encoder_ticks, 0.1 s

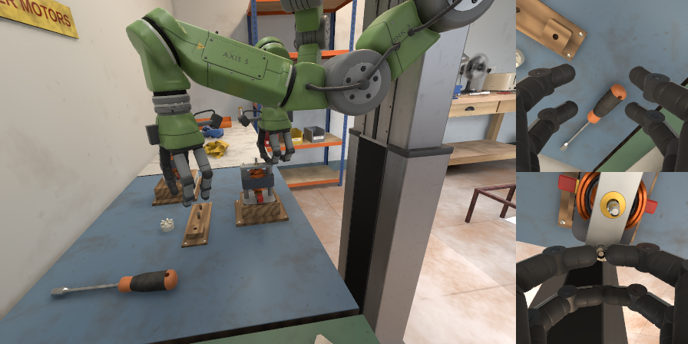R joints -57 -51 64 95 127 139 -102, 212 8 962, 0 0 -100, 28 -96 0, 5, tips 18 -11 130, 18 10 130, -18 6 128, -18 -6 128. L joints -4 -34 70 75 57 -144 4, 411 174 981, 0 0 -100, -54 84 0, 45, tips 18 30 146, 18 -31 147, -18 -30 146, -18 30 147. Torso joints 826. Base. Camera 311 593 1174, -8 -93 -37, -99 11 -6
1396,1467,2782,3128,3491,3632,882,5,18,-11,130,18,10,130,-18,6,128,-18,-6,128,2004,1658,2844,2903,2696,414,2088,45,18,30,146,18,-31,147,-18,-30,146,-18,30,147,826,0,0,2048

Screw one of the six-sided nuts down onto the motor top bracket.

1383,1528,2719,3155,3454,3681,1194,0,18,-9,130,18,8,130,-18,8,130,-18,-8,130,2004,1658,2844,2903,2696,414,2088,45,18,29,147,18,-30,147,-18,-29,147,-18,30,146,826,0,0,2048
